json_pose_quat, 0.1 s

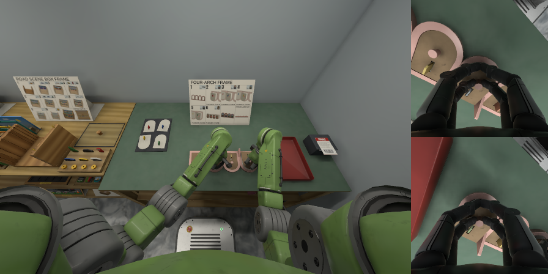R 429 -263 43, 0 1 -100, -57 82 1, 0, tips 19 -3 146, 18 7 146, -18 11 145, -18 -12 146. L 429 -63 42, -1 1 -100, -57 82 1, 0, tips 18 6 145, 18 -4 145, -18 -13 147, -18 10 147. Base. Head 0 54. Camera 106 -1 757, 58 0 -81, 0 -100 0
{"right": {"position": [0.429, -0.263, 0.043], "rotation": [0.000, -0.298, 0.955, 0.003], "gripper": 0.000, "thumb": [0.019, -0.003, 0.146], "index": [0.018, 0.007, 0.146], "middle": [-0.018, 0.011, 0.145], "ring": [-0.018, -0.012, 0.146]}, "left": {"position": [0.429, -0.063, 0.042], "rotation": [0.002, 0.299, -0.954, -0.003], "gripper": 0.000, "thumb": [0.018, 0.006, 0.145], "index": [0.018, -0.004, 0.145], "middle": [-0.018, -0.013, 0.147], "ring": [-0.018, 0.010, 0.147]}, "base": [0.000, 0.000, 0.000], "head": [0.001, 0.948]}

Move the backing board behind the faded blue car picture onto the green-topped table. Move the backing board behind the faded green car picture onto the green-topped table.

{"right": {"position": [0.428, -0.263, 0.044], "thumb": [0.019, 0.014, 0.136], "index": [0.018, -0.018, 0.131], "middle": [-0.018, -0.012, 0.133], "ring": [-0.018, 0.012, 0.133]}, "left": {"thumb": [0.018, 0.007, 0.145], "index": [0.018, -0.005, 0.145], "middle": [-0.018, -0.008, 0.145], "ring": [-0.018, 0.005, 0.145]}}
